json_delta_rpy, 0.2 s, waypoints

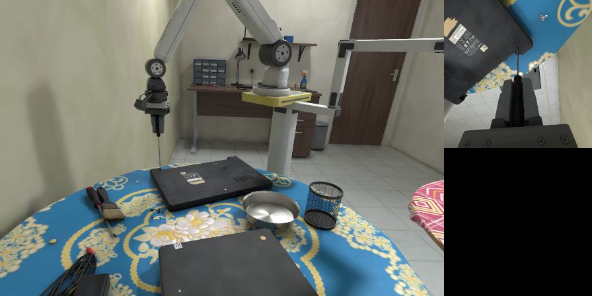R 498 -160 171, 0 0 -100, 61 -79 0, 11. Camera 924 524 401, -69 -64 -34, -69 72 4

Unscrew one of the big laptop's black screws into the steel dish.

{"arm": {"position": {"x": -1.4, "y": 0.9, "z": -3.7}, "rotation": {"roll": 0.1, "pitch": -0.1, "yaw": -8.6}, "grip": 0.00}}
